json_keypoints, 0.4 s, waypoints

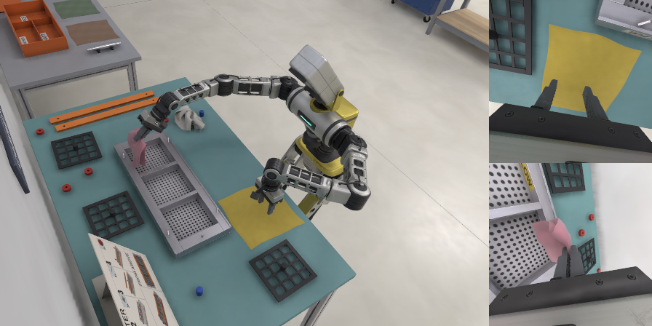R 752 -300 154, 73 1 -68, 68 0 73, 4. L 459 224 122, 0 0 -100, 1 -100 0, 50. Base. Camera 1080 845 1267, -43 -54 -73, -84 54 9
{"right": {"points": [664.4, -300.6, 235.8, 744.0, -299.9, 145.3, 760.1, -299.9, 162.5]}, "left": {"points": [459.1, 223.8, 242.1, 459.5, 188.9, 122.1, 459.0, 258.6, 122.1]}, "base": [0.0, 0.0, 0.000]}

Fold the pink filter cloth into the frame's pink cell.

{"right": {"points": [663.3, -298.2, 225.5, 744.1, -297.5, 136.2, 758.0, -297.4, 151.2]}, "left": {"points": [459.1, 223.8, 242.1, 459.5, 189.0, 122.1, 459.0, 258.7, 122.1]}}
